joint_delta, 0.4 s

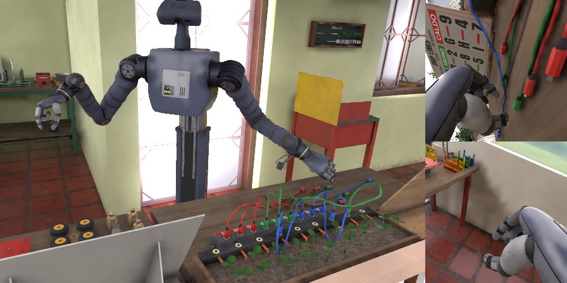R joints -11 37 32 140 30 -88 51, 419 -413 214, 36 16 -92, 74 -65 17, 15, tips 15 25 124, 15 68 126, 6 43 74, -10 40 66, -21 39 59. L joints -45 14 49 119 -13 -59 10, 110 668 45, -45 58 -68, -75 -66 -7, 15, tips 15 -26 124, 15 -68 126, 7 -43 74, -10 -40 66, -21 -39 59. Torso joints 720. Base. Camera 1451 557 611, -91 -26 -32, -29 96 4

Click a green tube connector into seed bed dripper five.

R503502498500500498501499t500500500i500500500m500500500r500500499l500500500 L540498485473456465526499t501501500i500499499m500500500r500500500l500500500 T499 B500500500
